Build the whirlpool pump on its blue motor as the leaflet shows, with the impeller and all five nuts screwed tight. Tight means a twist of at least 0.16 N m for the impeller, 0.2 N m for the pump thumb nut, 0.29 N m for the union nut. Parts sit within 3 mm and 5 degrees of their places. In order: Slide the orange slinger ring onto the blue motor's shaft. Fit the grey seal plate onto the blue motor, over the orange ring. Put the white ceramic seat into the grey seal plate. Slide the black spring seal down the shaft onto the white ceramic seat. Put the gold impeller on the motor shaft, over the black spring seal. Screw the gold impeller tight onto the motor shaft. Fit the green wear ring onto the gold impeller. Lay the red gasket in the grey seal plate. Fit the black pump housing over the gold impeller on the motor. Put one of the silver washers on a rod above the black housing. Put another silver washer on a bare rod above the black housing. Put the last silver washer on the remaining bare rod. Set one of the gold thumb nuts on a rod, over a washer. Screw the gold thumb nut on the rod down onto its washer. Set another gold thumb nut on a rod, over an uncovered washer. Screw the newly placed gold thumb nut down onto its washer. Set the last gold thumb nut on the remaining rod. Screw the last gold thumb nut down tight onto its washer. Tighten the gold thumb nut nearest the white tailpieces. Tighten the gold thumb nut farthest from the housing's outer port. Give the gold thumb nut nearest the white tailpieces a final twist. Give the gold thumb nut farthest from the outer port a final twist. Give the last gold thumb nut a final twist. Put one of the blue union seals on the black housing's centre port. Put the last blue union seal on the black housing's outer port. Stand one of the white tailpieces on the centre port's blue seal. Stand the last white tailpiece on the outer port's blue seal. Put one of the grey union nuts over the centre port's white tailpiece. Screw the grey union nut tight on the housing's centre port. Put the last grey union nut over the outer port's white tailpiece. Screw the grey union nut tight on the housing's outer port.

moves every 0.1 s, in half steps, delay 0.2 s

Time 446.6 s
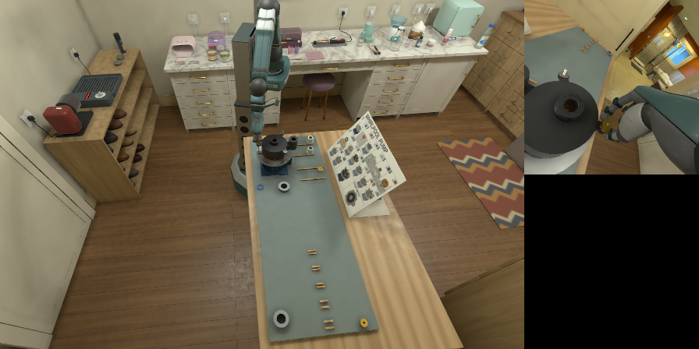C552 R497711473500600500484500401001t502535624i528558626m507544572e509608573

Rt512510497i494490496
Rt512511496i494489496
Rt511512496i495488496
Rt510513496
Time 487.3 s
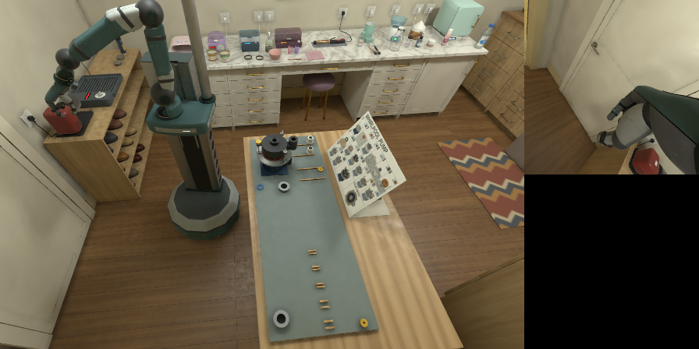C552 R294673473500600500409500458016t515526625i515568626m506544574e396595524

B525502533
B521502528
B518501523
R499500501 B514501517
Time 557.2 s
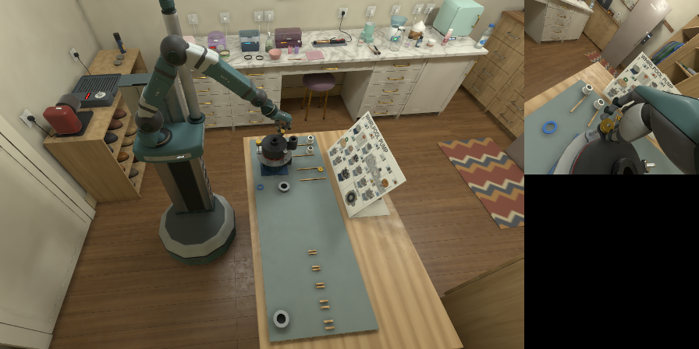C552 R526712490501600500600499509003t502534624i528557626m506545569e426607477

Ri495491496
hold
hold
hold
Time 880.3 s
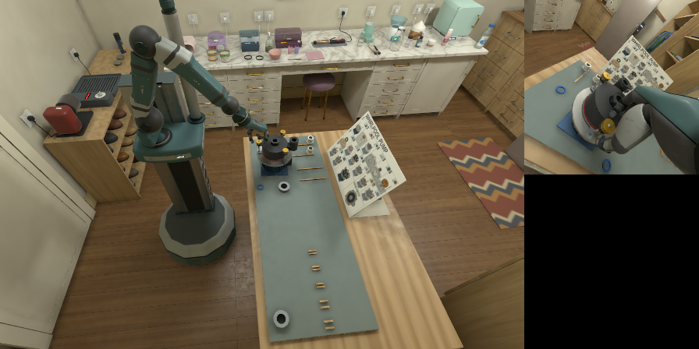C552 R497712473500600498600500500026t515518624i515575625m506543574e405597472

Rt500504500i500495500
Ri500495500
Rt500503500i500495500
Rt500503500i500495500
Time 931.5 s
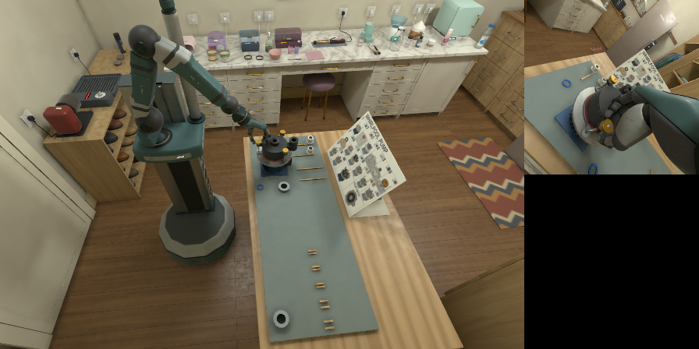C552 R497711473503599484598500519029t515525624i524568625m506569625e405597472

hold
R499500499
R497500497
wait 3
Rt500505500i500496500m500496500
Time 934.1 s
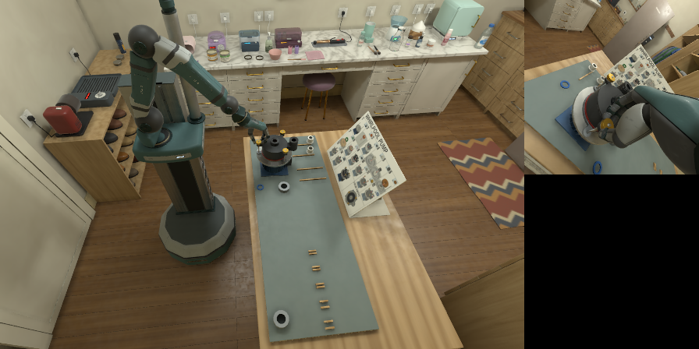C552 R497711472501599490599500511017t515531624i524561625m507564625e404597472

R500498492520530498500
R500500494520530498500
R500500494520528498500t508535484
R500498494516522497500
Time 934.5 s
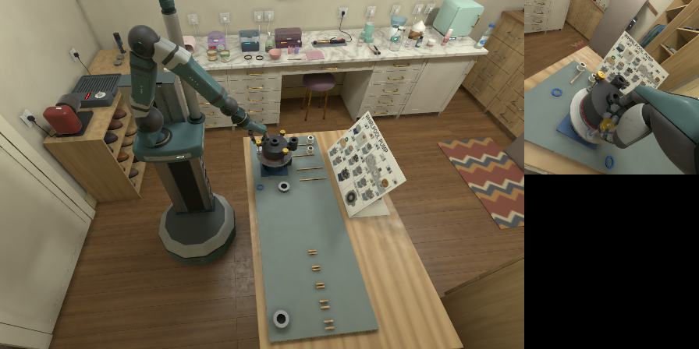C552 R497711472501600505599500490016t512531624i525561625m507563625e404597472

R500500494511516498500
Rt511535484m498482492
hold
Rt513535484
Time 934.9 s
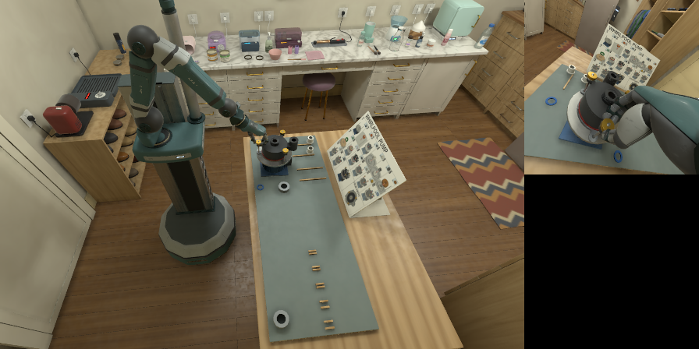C552 R497711472504599515597500475016t510531624i525561625m508563625e404597471

hold
Rt510528489i497488495m498486494
Rt503510498i499496499m499495499
Rt500499500i500501500m500501500
Rt500497500i500503500m501503500
Rt500496500i500505500m501505500
Rt503494500i499507500m500507500
Rt504495500m499503500
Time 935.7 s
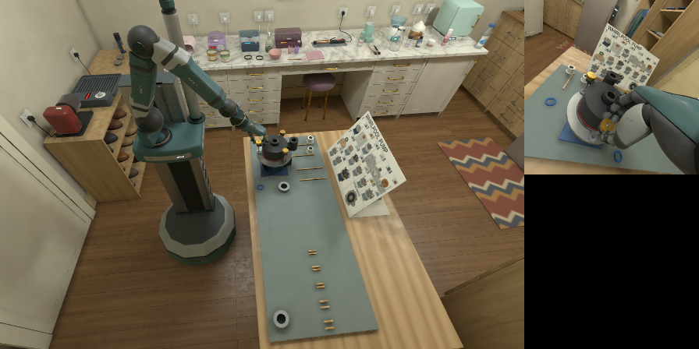C552 R497711472504599515597500475021t510528624i525563626m507565625e404597471

Rt504498500i499503500
hold
Rt501501500i500499500
Rt501501500
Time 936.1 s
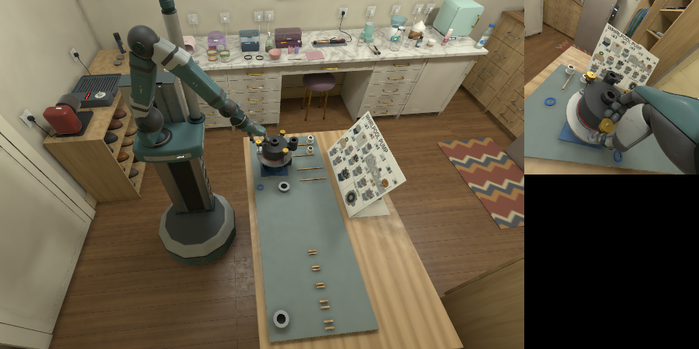C552 R497711472504599515597500475031t514523624i524569626m507570625e404597471

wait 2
R500474500
R503450503
R518450514494490500500
R538464525489478502500
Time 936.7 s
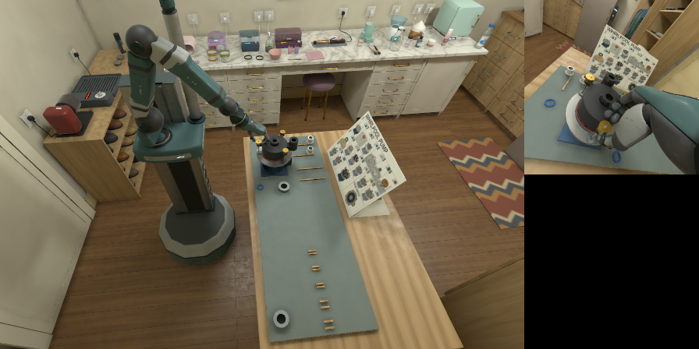C552 R497708472504599515597500475030t515524624i524568626m507569625e403597471

R553480533484472503500
R556490536483468502500
R553492539483468499500
R553494539483468499500
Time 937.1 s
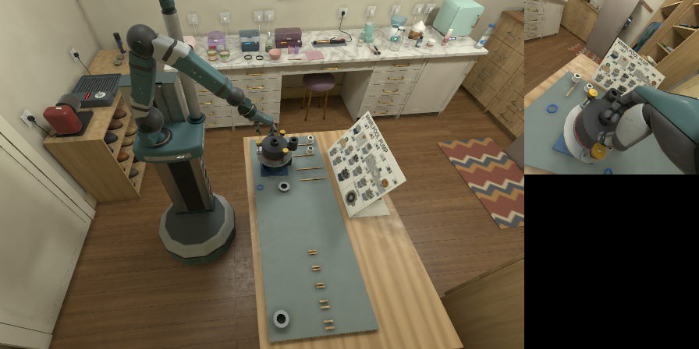C552 R506701477501600506600500492030t515524624i524568626m507569625e403597472

R556498539483470499500
R554500540485470498500
R552504537483470496500
R546510534485474495500
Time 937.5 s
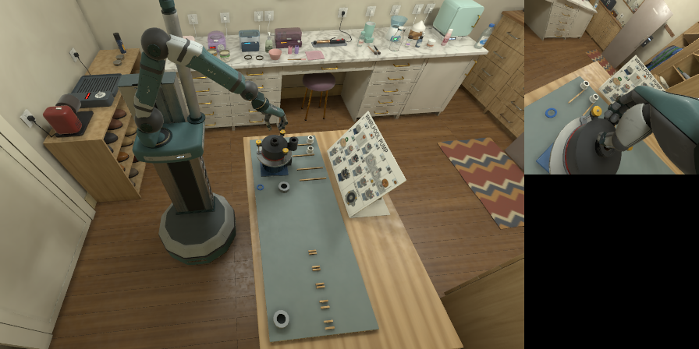C552 R516700483501600495599500513030t515524624i524568626m507569625e413600474

R528522523492484497500
R509528510
R500520503
hold
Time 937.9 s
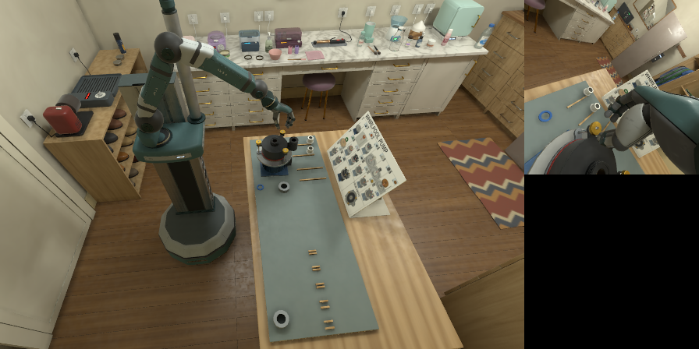C552 R526704490504599485595501531030t515524624i524568626m507569625e422605477

hold
hold
hold
R499514499
R497528500
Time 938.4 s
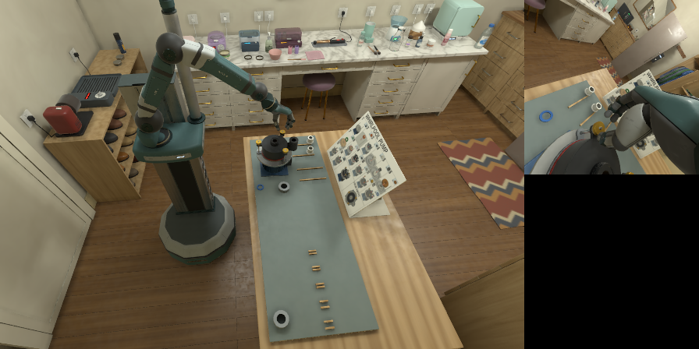C552 R526705490505599485595500531030t515524624i524568626m507569625e423605477

R499530499
R500520500
R500510500
hold
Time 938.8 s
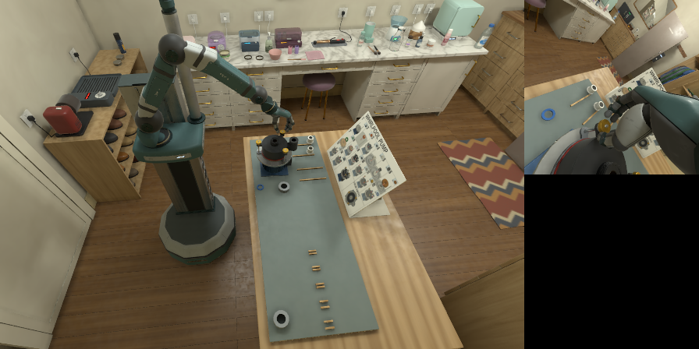C552 R526710490505599485595500531030t515524624i524568626m507569625e425607477

hold
hold
Rt500504500i500494500m500495500
hold
Rt500504500i500494500m500495500
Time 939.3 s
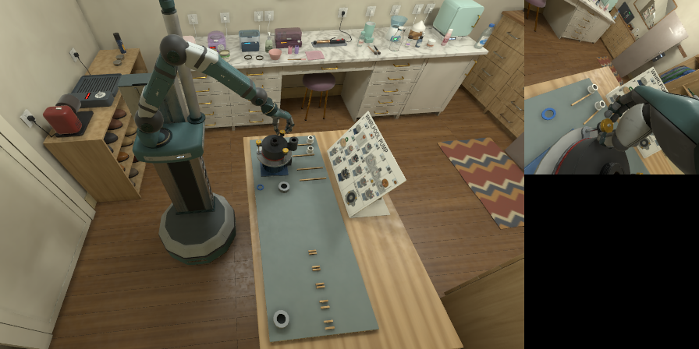C552 R526711490505599485595500531029t515525624i524568626m507569625e426607477

Rt500504500i500494500m500495500
Rt500499500i500498499m499500500
Rt501513496i498493497m499494497
Rt503527490i497487494m499488494
Rt504536484i497482493m499484492
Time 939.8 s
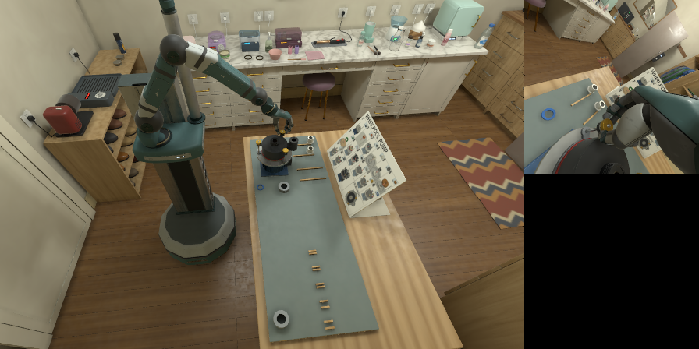C552 R526711490505599485595500531021t515527624i524562626m506564625e426607478

Rt504534485
Rm499484493
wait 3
R500498497506506500500
R502498496510514502500
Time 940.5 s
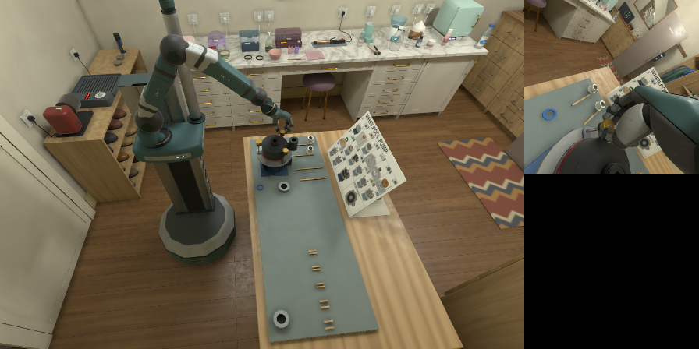C552 R526711490505599485595500531016t516531623i525560625m505563625e426607478

R503498495514522504500
R502498493518528502500
R502498493521530503500t502532486m500483492
R500498492521530503500
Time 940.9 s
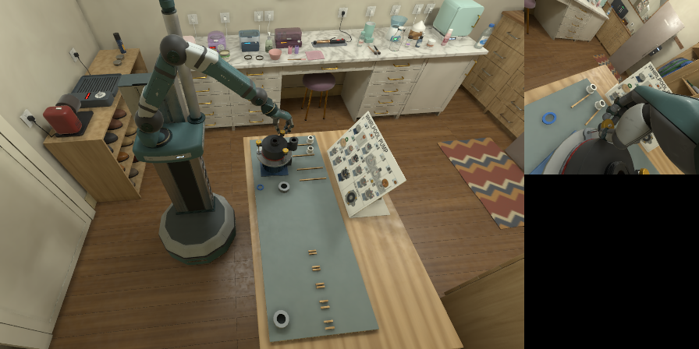C552 R526711490502600491598500522015t516531623i525559625m505563625e426607477

R500500492520530501500
R499500490518528500500
R500500492516522499500
R499498493513518499500
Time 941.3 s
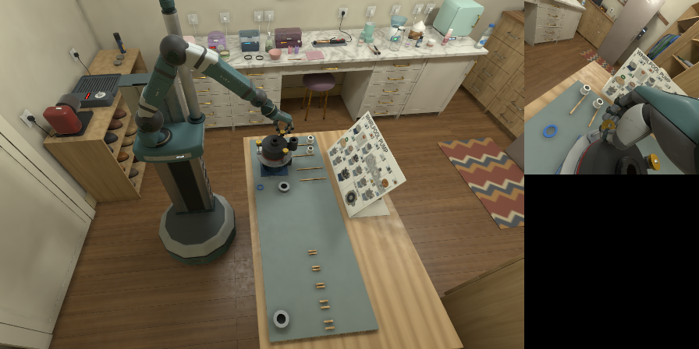C552 R526711490500600506600500500015t513531623i525558624m505564625e426607477

R499498493
Rt508532486m501481491
hold
hold
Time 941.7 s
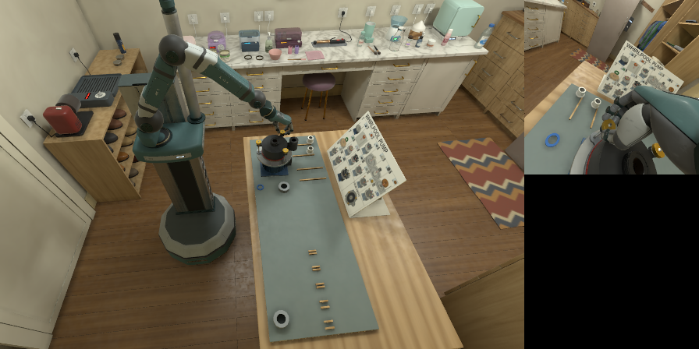C552 R526711490502599515599500488015t511532623i525558624m504564625e425607476

R499500499500500500500
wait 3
R499500499500500500500t509532485i495485493
hold
hold
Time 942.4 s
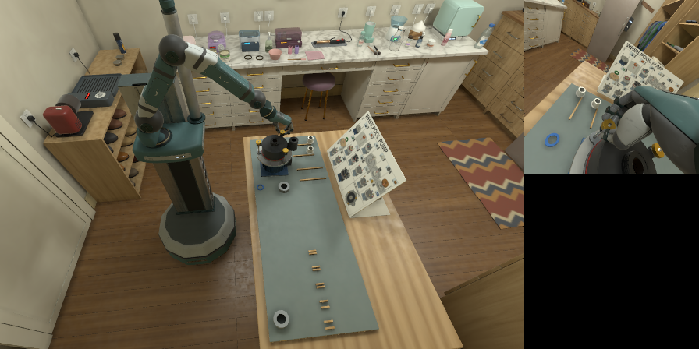C552 R526711490502599515599500488015t512532623i525559625m506564625e425607476

R499500499
Rt507523492i497489496m500486495
Rt502507498i499497499m500496499
Rt500499500i500501500m500501500
Rt500497500i500503500m500503500
Rt500495500i500506500m500504500
Rt502495501i499507500m500505500
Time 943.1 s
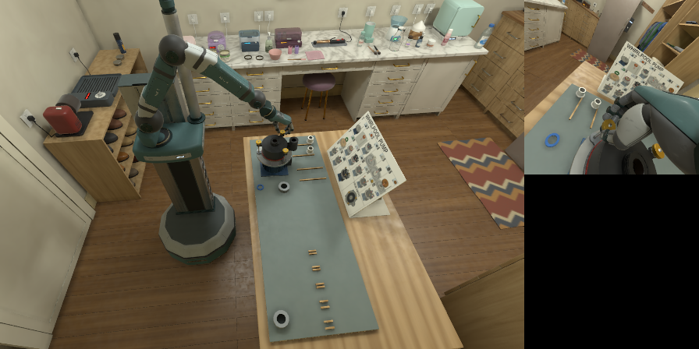C552 R526711490502599515599499489018t512530623i524560625m506566625e425607476

Rt503496501i499507500m500503500
Ri500503500m500499500
Rt501500500i500501500
hold
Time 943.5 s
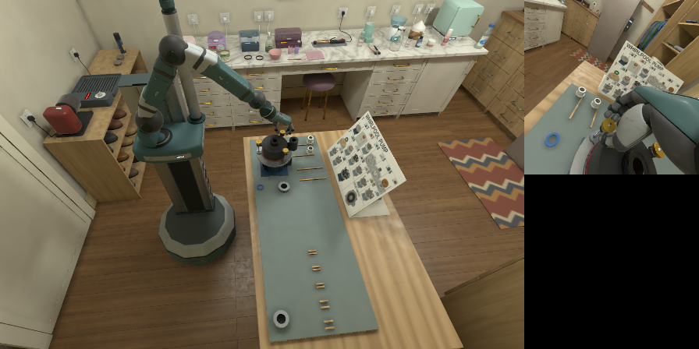C552 R526711490502599515599500488030t513525624i524568625m506571625e425607476

Rt500501500
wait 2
R500498497496496501500
R500498497490488501500
R501498499484480501500
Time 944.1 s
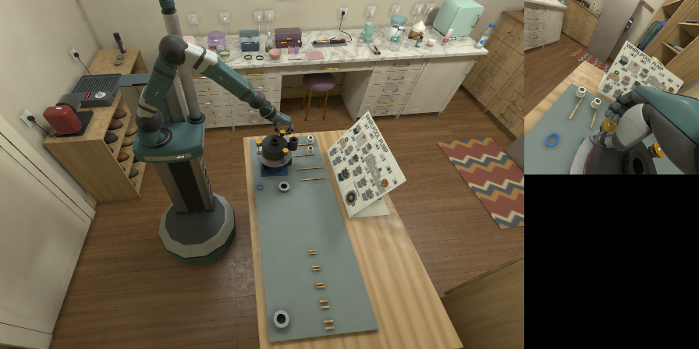C552 R526711490502599515599500488029t515525624i524569625m506569625e425607476

R501500504482474500500
R500500506480472499500
R498500504479470497500
R498500504479470497500
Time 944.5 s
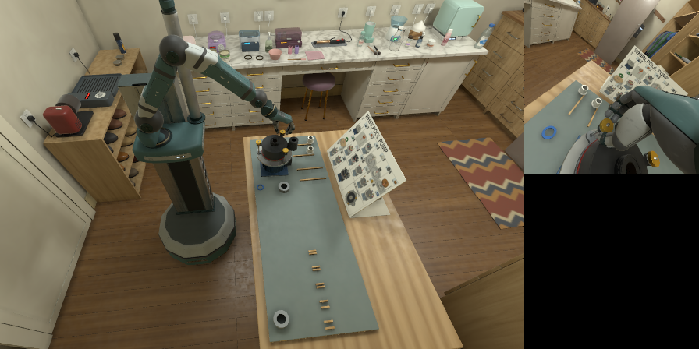C552 R526711489500600505600500502029t515525624i524569625m506569625e426607476

R498500504482474498500
R498500504485480498500
R500500503489484497500
hold
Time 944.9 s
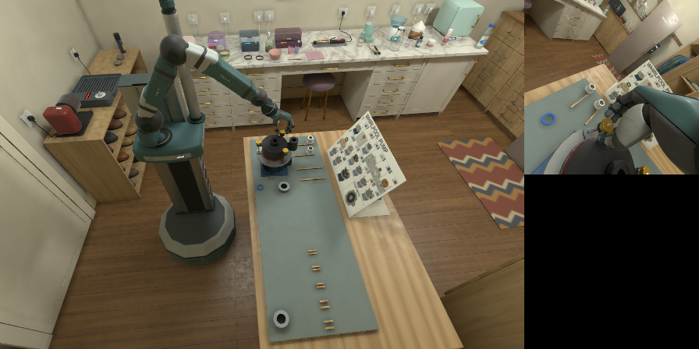C552 R526711490503599490597500524029t515525624i524569625m506569625e426607477

hold
R500498500500500500500
hold
hold
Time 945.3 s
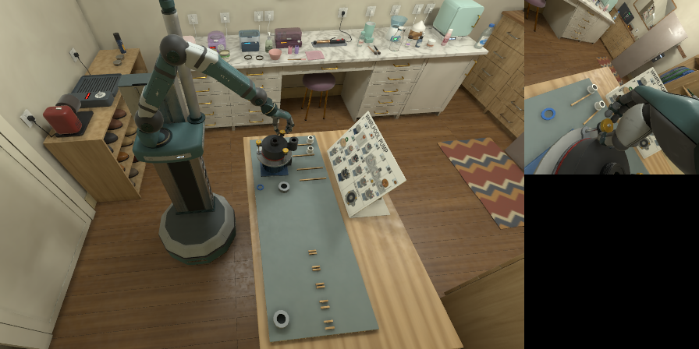C552 R526711490505599485595500531029t515525624i524569625m506569625e426607477

R497500500
hold
hold
hold
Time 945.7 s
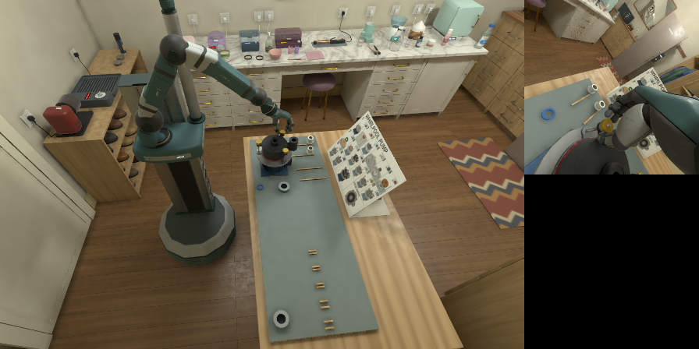C552 R526711490505599485595500531029t515525624i524569625m506569625e425607477

Rt500504500i500496500m501495500
hold
Rt500504500i500496500m500495500
Rt500504500i500496500m499500500
Rt500499500i500496500
Ri500495500
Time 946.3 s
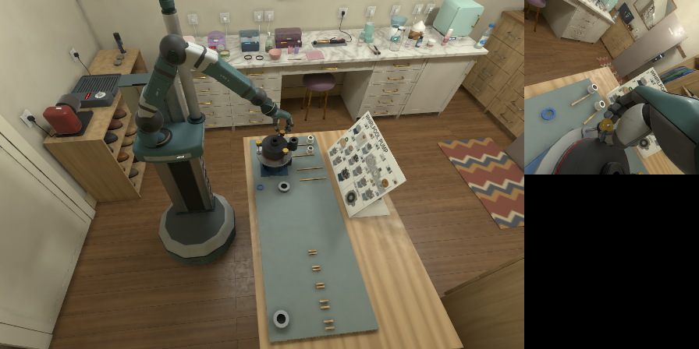C552 R526711490505599485595500531023t515528624i524566625m507565625e425607477

Rt501507498i499497499m500495498
Rt502521494i498491497m500489496
Rt503523493i498491497m500489496
R499500499t503523492i498489496m500489496
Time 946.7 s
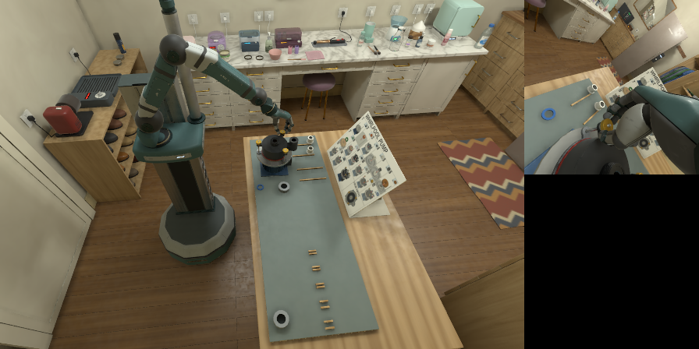C552 R526711490505599485595500531020t515529624i524563625m506564625e425607477

Rt503524491i498488496m500488495
hold
Rt503526490i498488495m499487494
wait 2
R500500497504508502500t504529488i498486495m500485494
R500498497511516503500t505532486i498484495m500484493
R500498497514522504500t505533485i497484494m500483492
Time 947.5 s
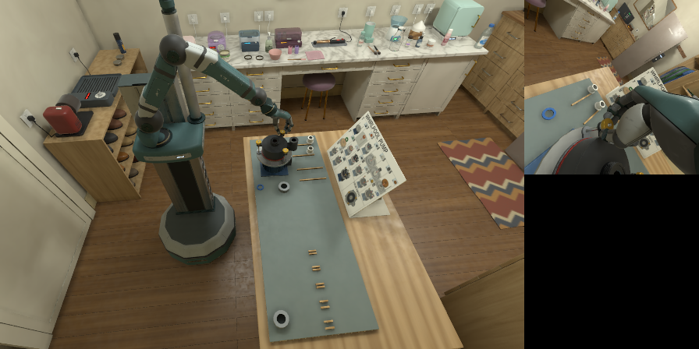C552 R525711490505599485595500531017t514531624i524562625m505563625e425607477

R502500496518526502500
R500500494521528503500
R499500493521530503500
R499500493520530501500t510533485m498481492
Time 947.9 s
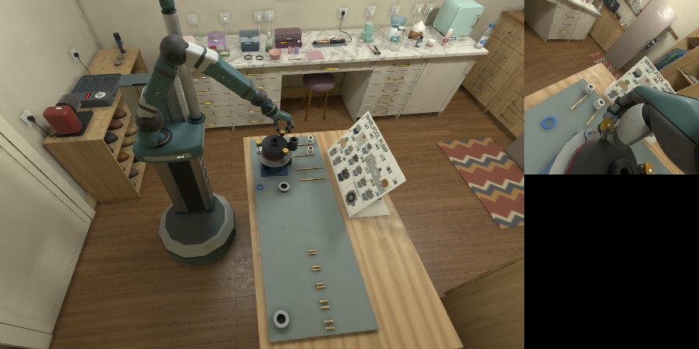C552 R526711490501600497599499513017t511531624i524561625m507564625e426607477

R499500493518528500500
R499500490516522499500
R500500492511516501500
R499500493506510500500
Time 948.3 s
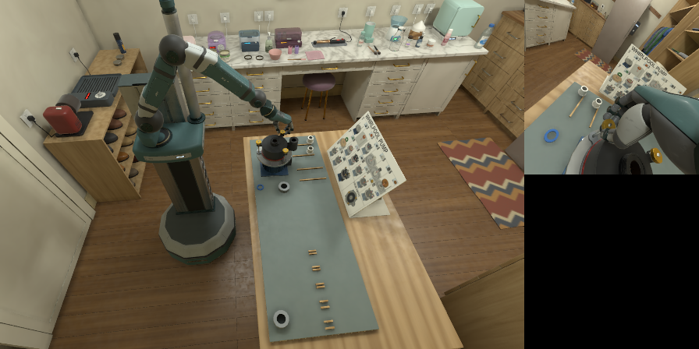C552 R525711490501599512600500493015t513532623i524561624m504564625e425607476

hold
hold
hold
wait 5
Rt510532485m502480490
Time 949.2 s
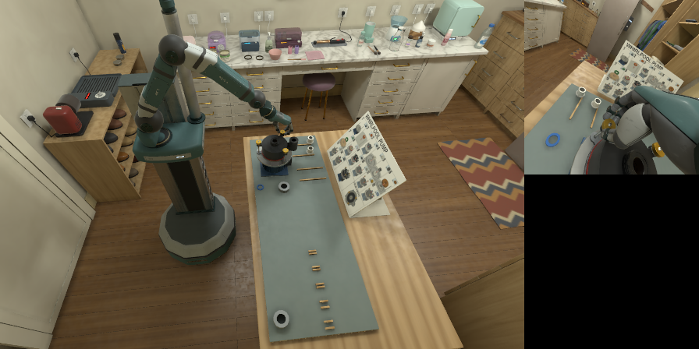C552 R525711490502599515599500488015t512533623i524561624m504565625e425607476

hold
hold
hold
hold
hold
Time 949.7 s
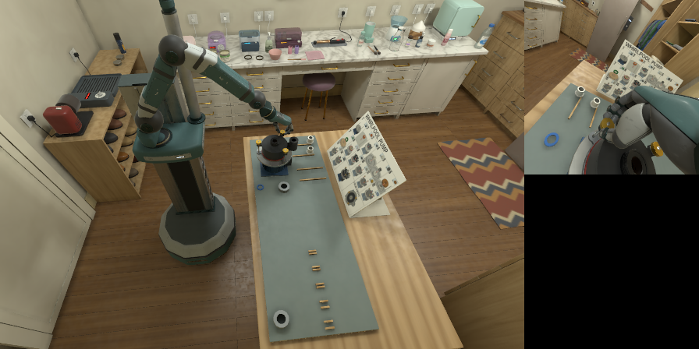C552 R526711489502599515599500487017t515532624i524563625m508564625e425607476

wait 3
Rt506530487i497485494m497483492
Rt503514496i499493498m498492497
Rt500499500i500501500m501500500
Rt500497500i500503500m501502500
Rt501496500i500504500m501504500
R500500500t501494500i499505500m500505500
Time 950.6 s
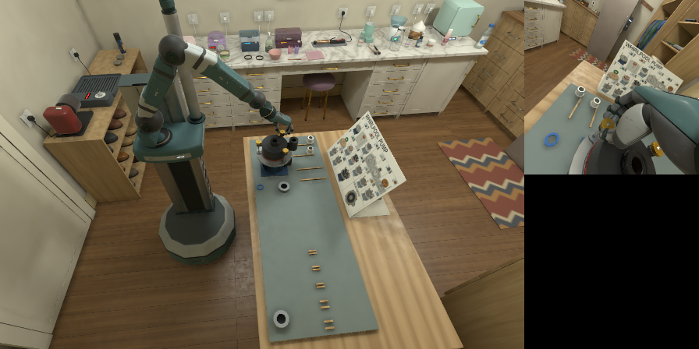C552 R526711489502599515599500487020t514530624i525564625m508566625e425607476

Ri499505500m499504500
Rt500497500i499502500m498501500
Rm499499500
Ri500499500m499498500
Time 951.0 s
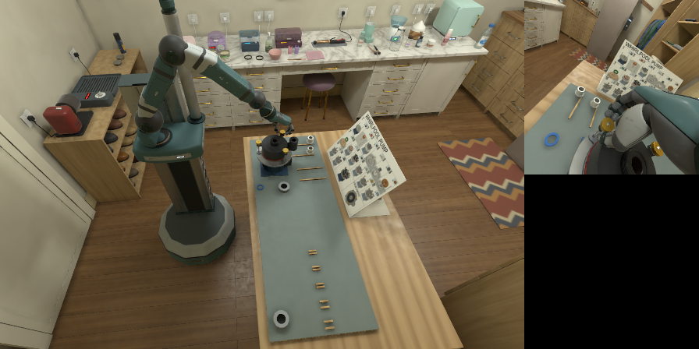C552 R526711489502599515599500487030t515525624i524569625m508570625e425607476

hold
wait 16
R500476500
R496454498
R475450487492492500500
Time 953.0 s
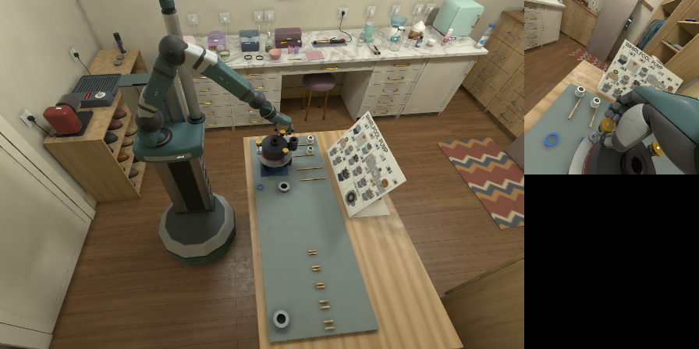C552 R526711489502599515599500487030t515524624i524569625m506569625e425607476

R453460475484484501500
R438474467480480502500
R430486463479478500500
R429494462477476502500
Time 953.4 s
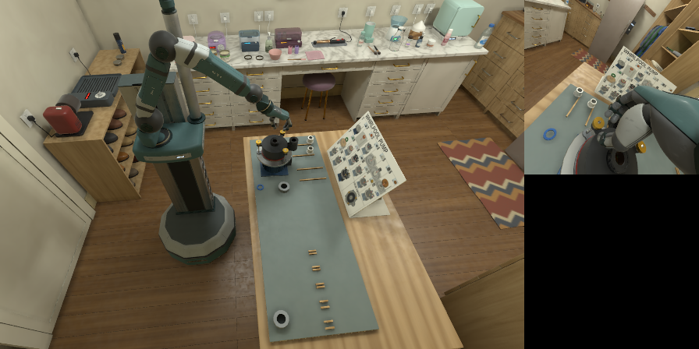C552 R521702486501600510600499493030t515524624i524569625m506569625e417602475

R429498462477476502500
R433504463479478500500
R441512467482482498500
R463524479489490499500
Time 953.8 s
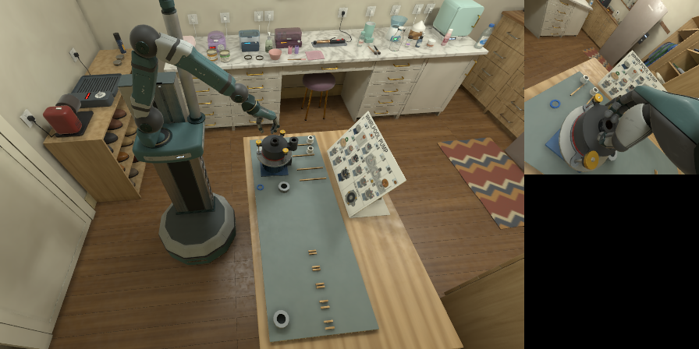C552 R507700479501600495600499509030t515524624i524569625m506569625e404597473

R488528492
R500520497
hold
hold
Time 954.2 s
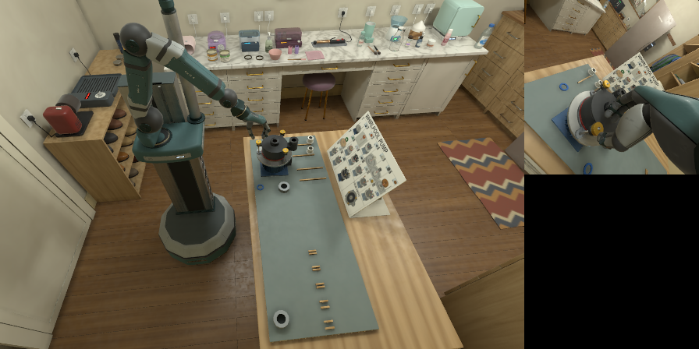C552 R497704473503599485598500519030t515524624i524569625m506569625e399596472

hold
hold
R501514499
R500528497
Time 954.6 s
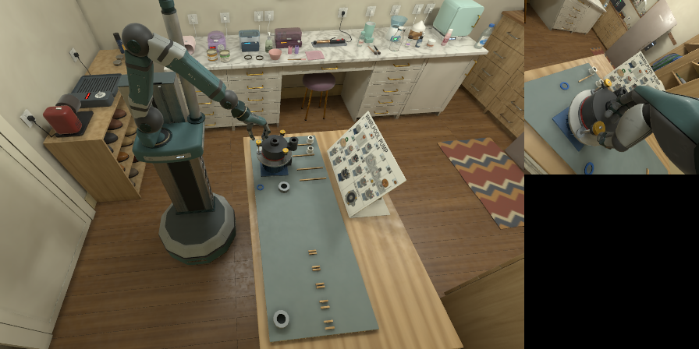C552 R497705473503599485598500519030t515524624i524569625m506569625e400596472

R499530499
R500522500
R500512500
hold
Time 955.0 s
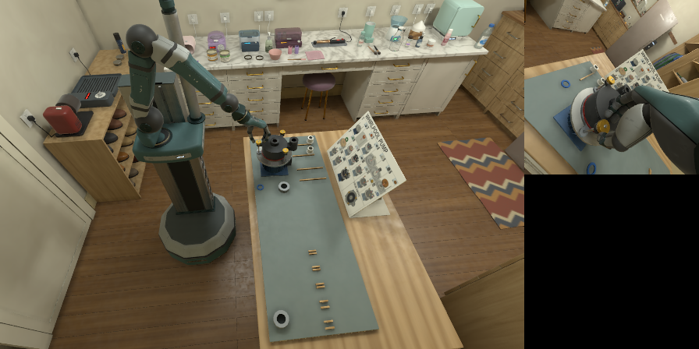C552 R497709472503599484598500519030t515524624i524569625m506569625e403597472

hold
hold
R497500500
R496500501
hold
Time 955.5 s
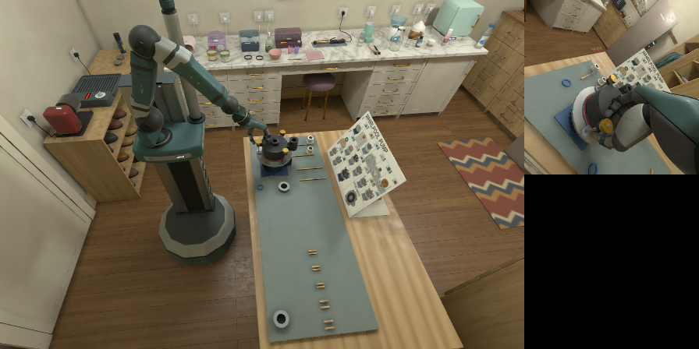C552 R497711472503599484598500519030t515524624i524569625m506569625e405597472

hold
hold
Rt500503500i500496500m500495500
hold
Rt500503500i500496500m500495500
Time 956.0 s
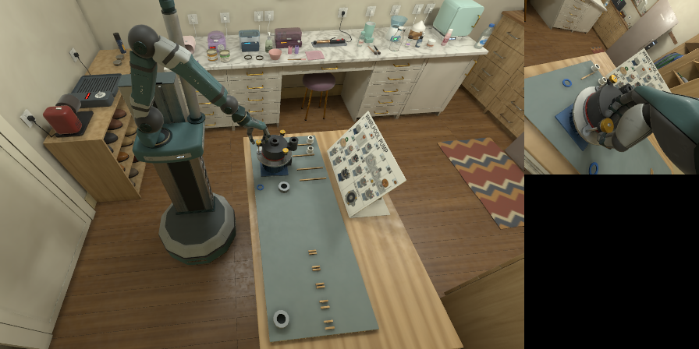C552 R497711472503599485598500519030t515524624i524569625m506569625e404597472

Rt500503501i500496501m500499500
Ri500496501
Rt500501501i500495500
R499500499t501512496i499493497m500492497
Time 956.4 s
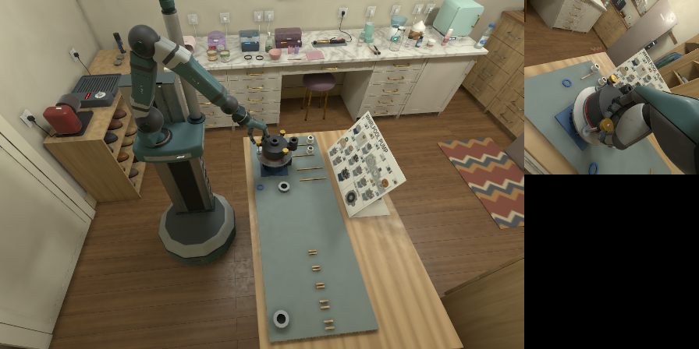C552 R497711472503599485598500519022t515527624i524564626m506565626e404597472

Rt502525490i498487495m499486494
Rt503532486i497484493m499483492
Rt503533485i497483493m499482492
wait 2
R500498497500502500500
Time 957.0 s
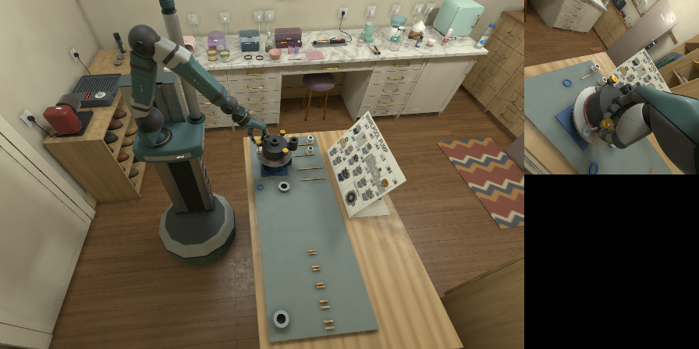C552 R497711473503599484598500519016t516531624i524561625m506564625e404597472

R500498497503504500500
R500498497506508500500
R500498497508512500500
R500498494513518502500
R500498494515522502500
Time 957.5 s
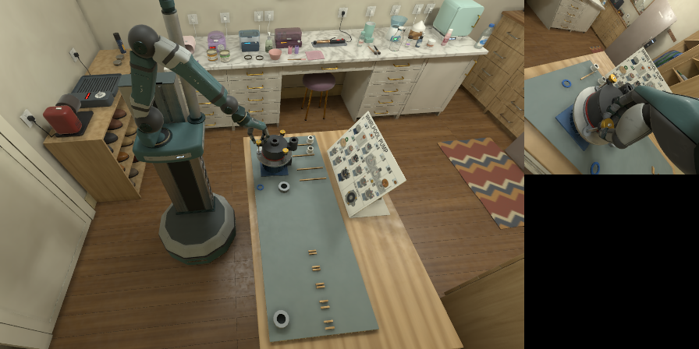C552 R497711473502599487599500516016t516531624i525561625m506564625e404597472

R500498494517524501500
R500498494517524498500
R500498494516524499500
R499498493516522499500
